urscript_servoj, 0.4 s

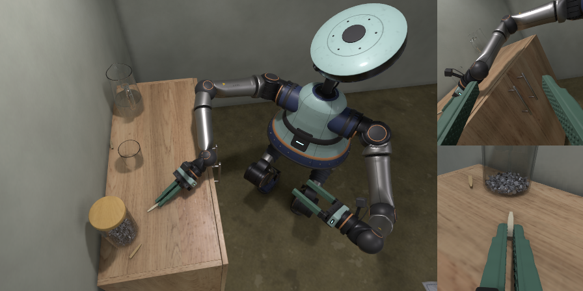R joints 106 38 -117 85 -154 54 96, 715 -275 13, 92 -22 -31, -23 -97 0, 7. L joints 57 33 -20 84 -48 90 -74, 439 113 129, -23 -97 -7, -88 24 -40, 80. Torso joints 68. Camera 938 129 917, -49 -34 -80, -59 81 1
servoj([1.8521, 0.6553, -2.0380, 1.4836, -2.6802, 0.9338, 1.6710]) # right
rq_move(233) # right
servoj([0.9907, 0.5784, -0.3432, 1.4744, -0.8447, 1.5639, -1.2874]) # left
rq_move(0) # left
set_torso([0.068])

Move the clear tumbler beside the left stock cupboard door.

servoj([1.8401, 0.5486, -2.0549, 1.2579, -2.6054, 0.6727, 1.5637]) # right
rq_move(255) # right
servoj([0.9928, 0.5783, -0.3430, 1.4738, -0.8441, 1.5640, -1.2858]) # left
